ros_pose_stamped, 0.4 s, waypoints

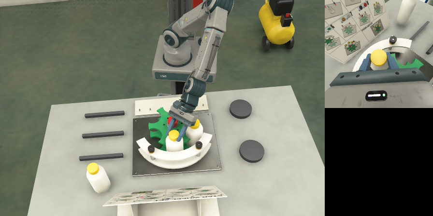R 644 55 167, 62 -34 -71, -49 -87 0, 44. Base. Camera 1331 177 1259, -60 -14 -79, -14 99 -7
pose: {position: {x: 0.6440, y: 0.0551, z: 0.1670}, orientation: {x: 0.895, y: -0.232, z: 0.369, w: 0.096}}
gripper: {position: 0.0440}
base: {forward: 0.0000, left: 0.0000, turn_left: 0.000}

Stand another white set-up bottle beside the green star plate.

pose: {position: {x: 0.6441, y: 0.0551, z: 0.1668}, orientation: {x: 0.896, y: -0.228, z: 0.370, w: 0.094}}
gripper: {position: 0.0560}
base: {forward: -0.0001, left: 0.0000, turn_left: 0.000}
